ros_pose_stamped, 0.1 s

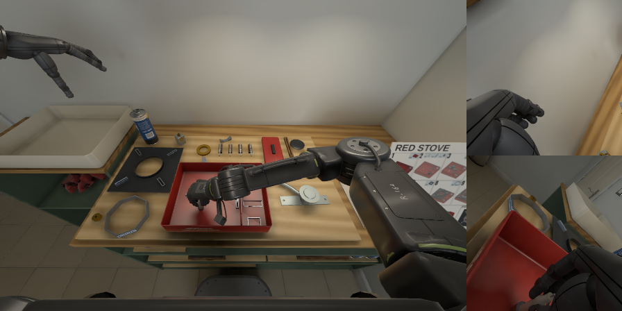R 359 112 80, 9 9 -99, 26 96 11, 4, tips 12 29 104, 20 46 106, 5 46 105, -8 34 52, -17 33 47. L 522 361 408, 26 -16 -95, -81 50 -31, 81, tips 13 10 103, 18 -89 104, 3 -90 105, -11 -90 102, -24 -88 86. Base. Head 0 48. Camera 132 2 567, 67 0 -74, 0 -100 0
right_pose: {position: {x: 0.3593, y: 0.1123, z: 0.0804}, orientation: {x: 0.134, y: 0.989, z: 0.052, w: 0.036}}
right_gripper: {position: 0.0039}
right_thumb: {thumb_x: 0.0125, thumb_y: 0.0293, thumb_z: 0.1044}
right_index: {index_x: 0.0205, index_y: 0.0455, index_z: 0.1058}
right_middle: {middle_x: 0.0051, middle_y: 0.0461, middle_z: 0.1053}
right_ring: {ring_x: -0.0084, ring_y: 0.0337, ring_z: 0.0521}
right_little: {little_x: -0.0174, little_y: 0.0329, little_z: 0.0471}
left_pose: {position: {x: 0.5223, y: 0.3612, z: 0.4080}, orientation: {x: -0.479, y: 0.864, z: -0.136, w: 0.074}}
left_gripper: {position: 0.0806}
left_thumb: {thumb_x: 0.0126, thumb_y: 0.0103, thumb_z: 0.1033}
left_index: {index_x: 0.0177, index_y: -0.0890, index_z: 0.1043}
left_middle: {middle_x: 0.0033, middle_y: -0.0895, middle_z: 0.1052}
left_ring: {ring_x: -0.0106, ring_y: -0.0901, ring_z: 0.1021}
left_little: {little_x: -0.0236, little_y: -0.0879, little_z: 0.0857}
base: {forward: 0.0000, left: 0.0000, turn_left: 0.000}
head: {pan: -0.001, tilt: 0.836}

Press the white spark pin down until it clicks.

right_gripper: {position: 0.0000}
right_thumb: {thumb_x: 0.0135, thumb_y: 0.0415, thumb_z: 0.1006}
right_index: {index_x: 0.0189, index_y: 0.0398, index_z: 0.1036}
right_middle: {middle_x: 0.0047, middle_y: 0.0395, middle_z: 0.1024}
right_ring: {ring_x: -0.0084, ring_y: 0.0336, ring_z: 0.0493}
right_little: {little_x: -0.0174, little_y: 0.0329, little_z: 0.0455}
left_pose: {position: {x: 0.5225, y: 0.3611, z: 0.4079}, orientation: {x: -0.479, y: 0.864, z: -0.137, w: 0.073}}
base: {forward: 0.0000, left: 0.0001, turn_left: 0.000}
